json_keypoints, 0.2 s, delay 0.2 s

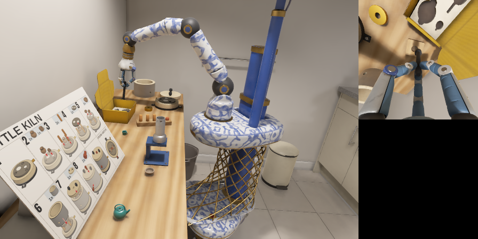R 514 -302 988, 10 -7 -99, 94 -32 12, 7, tips 0 -11 146, 10 6 146, -10 6 146. Base. Camera 759 1017 1368, -38 -83 -40, -92 38 8
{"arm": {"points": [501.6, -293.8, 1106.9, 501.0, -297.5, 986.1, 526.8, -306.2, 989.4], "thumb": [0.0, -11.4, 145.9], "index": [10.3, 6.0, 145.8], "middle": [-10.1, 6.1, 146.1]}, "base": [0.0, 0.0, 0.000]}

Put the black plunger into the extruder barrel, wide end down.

{"arm": {"points": [489.5, -230.4, 1140.6, 516.0, -250.2, 1024.8, 534.8, -252.5, 1031.3], "thumb": [0.0, 0.4, 139.3], "index": [-4.7, -2.4, 136.3], "middle": [5.2, -2.5, 136.3]}, "base": [0.0, 0.1, 0.000]}
